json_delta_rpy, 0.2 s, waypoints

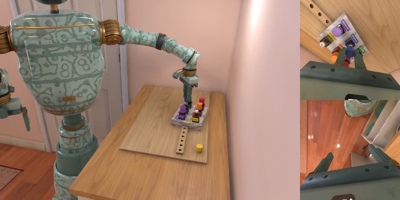R 345 -224 1028, 0 0 -100, 0 100 0, 110. L 266 572 1000, -1 0 -100, -100 3 1, 26. Base. Camera 1207 11 1526, -83 32 -45, 35 94 0

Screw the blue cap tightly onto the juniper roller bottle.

{"right": {"position": {"x": 0.6, "y": 0.2, "z": 0.4}}, "left": {"position": {"x": -0.4, "y": -0.2, "z": -7.9}, "rotation": {"roll": 0.0, "pitch": 0.0, "yaw": -0.1}, "grip": 0.20}, "base": {"forward": 0.1, "left": -0.1, "turn_left": 0.0}}
